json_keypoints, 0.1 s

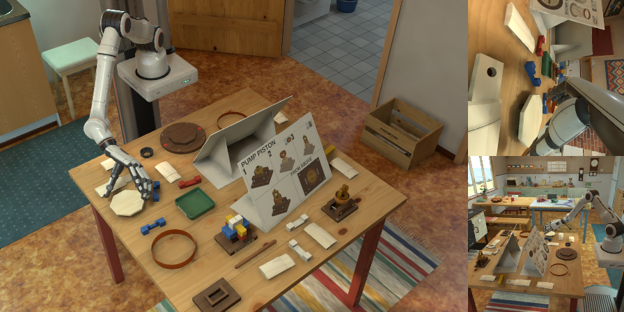R 632 -485 61, 52 -50 -69, 72 69 5, 136, tips 22 -14 176, 30 146 178, 6 148 178, -18 147 173, -39 143 148. Base. Camera 1913 -978 1464, -58 46 -68, 63 78 0
{"arm": {"points": [569.3, -424.9, 144.1, 575.6, -538.6, 57.3, 688.7, -431.0, 65.3], "thumb": [21.9, -13.9, 175.8], "index": [29.9, 146.0, 177.8], "middle": [5.6, 147.6, 178.0], "ring": [-17.8, 147.2, 172.9], "little": [-39.5, 142.5, 148.3]}, "base": [0.0, 0.0, 0.000]}

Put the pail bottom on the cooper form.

{"arm": {"points": [567.9, -427.0, 131.9, 576.5, -539.2, 44.3, 686.9, -432.2, 53.5], "thumb": [20.9, -11.9, 176.8], "index": [28.9, 146.0, 177.8], "middle": [5.6, 145.8, 178.0], "ring": [-17.8, 146.0, 172.8], "little": [-40.1, 144.4, 147.3]}, "base": [0.1, -0.2, 0.000]}
